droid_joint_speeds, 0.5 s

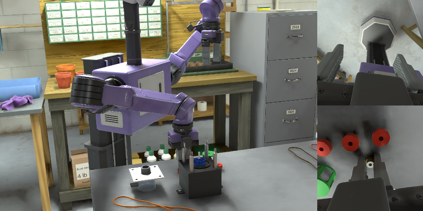R joints 125 58 51 134 -58 -85 139, 367 -195 13, 0 0 -100, -72 -69 0, 16. L joints 153 47 74 112 94 130 -161, 324 153 322, 0 0 -100, 0 -100 0, 94. Torso joints 683. Base. Camera 920 -1253 550, -50 82 -26, 86 51 -4

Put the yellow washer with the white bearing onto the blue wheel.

[0.22, 0.06, 0.08, -0.04, 0.35, -0.24, -0.04, 0.89, 0.00, 0.00, 0.00, 0.00, 0.00, 0.00, 0.00, 0.00, 0.000, 0.000, 0.000, 0.000]
